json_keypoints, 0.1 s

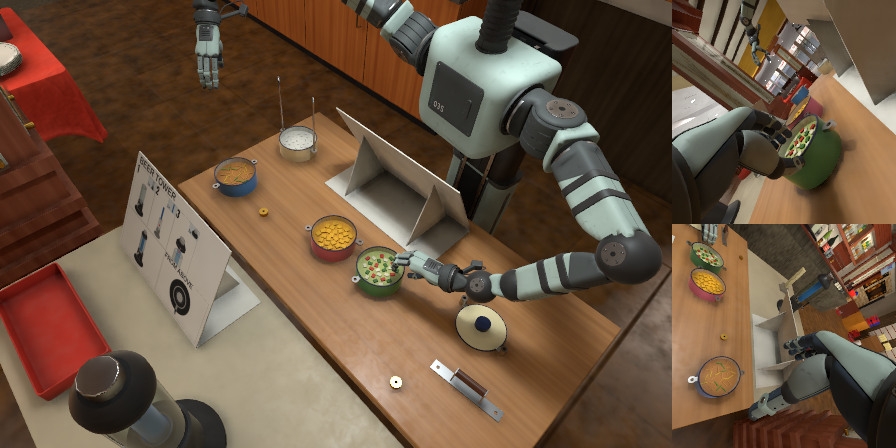R 515 -453 348, 1 1 -100, 57 82 1, 81, tips 13 -10 103, 18 89 104, 3 90 105, -11 90 102. L 345 157 76, 20 -49 -85, -32 78 -53, 29, tips 12 -18 104, 18 -60 105, 4 -61 105, -10 -61 102. Base. Camera 841 544 979, -37 -51 -77, -83 56 2
{"right": {"points": [513.7, -453.6, 468.3, 486.0, -494.0, 347.8, 543.6, -411.5, 348.9], "thumb": [12.5, -10.4, 103.3], "index": [17.7, 89.0, 104.3], "middle": [3.3, 89.6, 105.3], "ring": [-10.5, 89.9, 102.2]}, "left": {"points": [320.5, 215.8, 177.9, 336.8, 176.0, 63.2, 352.7, 137.2, 89.5], "thumb": [12.5, -18.5, 104.2], "index": [17.6, -60.1, 105.2], "middle": [3.5, -61.0, 105.1], "ring": [-10.4, -60.9, 102.2]}, "base": [0.0, 0.0, 0.000]}

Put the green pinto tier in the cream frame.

{"right": {"points": [513.9, -453.3, 468.5, 486.2, -493.7, 348.0, 543.8, -411.2, 349.1]}, "left": {"points": [320.7, 217.4, 163.1, 337.4, 173.5, 50.8, 350.4, 141.1, 73.0], "thumb": [12.4, -22.3, 104.2], "index": [17.6, -56.3, 105.2], "middle": [3.5, -56.2, 105.1], "ring": [-10.4, -56.3, 102.2]}}
